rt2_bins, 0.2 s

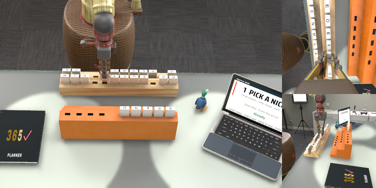R 484 18 117, 0 -1 -100, 100 -6 0, 15. Camera 1821 -1 1590, -63 9 -77, 8 100 4

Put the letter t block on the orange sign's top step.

0 132 128 153 128 128 128 240
